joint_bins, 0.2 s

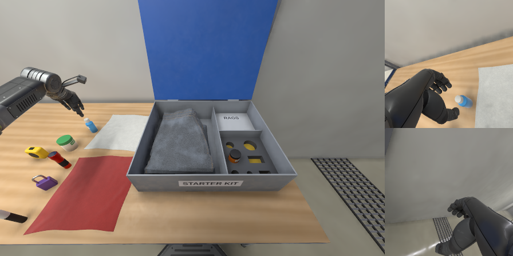R joints 80 93 -39 118 59 -94 54, 399 -527 332, 24 -20 -95, 73 -61 31, 78, tips 15 0 124, 21 93 126, 4 93 125, -13 93 122, -27 92 108. L joints 99 53 -90 51 69 -63 37, 645 554 146, 0 0 -100, -82 -57 0, 48, tips 15 -15 125, 21 -79 125, 4 -78 125, -12 -79 122, -27 -81 109. Torso joints 232. Base. Head 0 38. Camera 127 0 524, 72 0 -69, 0 -100 0

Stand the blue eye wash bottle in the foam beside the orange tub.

128 128 128 128 128 128 128 208 128 128 128 128 128 128 128 128 128 128 128 128 128 128 128 123 127 129 122 129 134 126 128 128 128 128 128 128 128 128 128 128 128 128 128 128 128 128 128 128 128 128 128 128
